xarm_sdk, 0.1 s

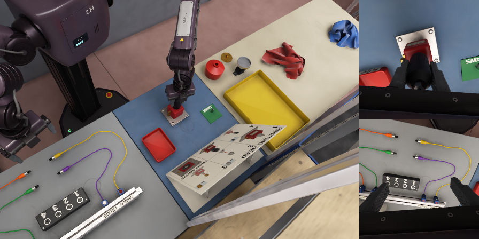R 328 -394 300, 0 0 -100, 0 100 0, 110. L 512 103 109, 0 0 -100, 57 82 0, 36. Base. Camera 745 -398 1061, -16 41 -90, 79 60 13
right.set_servo_cartesian([327.6, -393.6, 300.2, 179.9, -0.1, 180.0])
right.set_gripper_position(850)
left.set_servo_cartesian([511.9, 102.7, 109.4, 179.9, 0.1, 145.4])
left.set_gripper_position(278)
base.move(0.0, 0.0, 0.0)

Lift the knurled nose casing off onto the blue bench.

right.set_servo_cartesian([327.6, -393.7, 299.9, 179.9, -0.1, 180.0])
left.set_servo_cartesian([511.9, 101.3, 109.8, 179.8, 0.1, 174.9])
left.set_gripper_position(2)
base.move(0.0, -0.1, 0.0)
